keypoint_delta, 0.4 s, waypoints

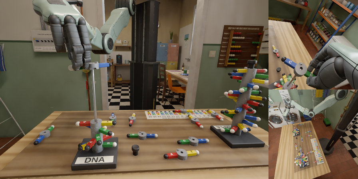R -147 27 358, 8 99 7, 64 0 -77, 10, tips 19 41 149, 31 70 150, 8 70 150, -14 52 68. Base. Camera 342, 0 26 96, 100 -1 0

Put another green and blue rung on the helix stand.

R500560500507500492493500508t501509498i499495498m500496498r500499501 B500500500
